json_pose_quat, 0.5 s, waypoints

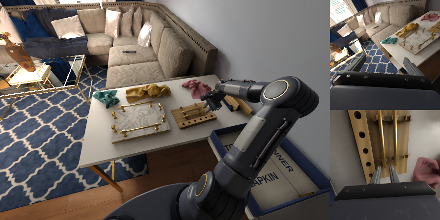R 499 -467 53, 26 5 -96, 97 -1 26, 24. L 377 442 370, 81 -40 -42, -56 -73 -38, 110. Base. Head -19 47. Camera 46 -26 669, 64 -22 -74, -33 -94 0
{"right": {"position": [0.499, -0.467, 0.053], "rotation": [0.075, 0.702, 0.700, 0.110], "gripper": 0.024}, "left": {"position": [0.377, 0.442, 0.370], "rotation": [0.007, 0.759, -0.366, 0.538], "gripper": 0.110}, "base": [0.000, 0.000, 0.000], "head": [-0.335, 0.828]}

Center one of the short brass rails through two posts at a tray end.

{"right": {"position": [0.505, -0.467, 0.028]}, "left": {"rotation": [0.007, 0.759, -0.366, 0.539]}}
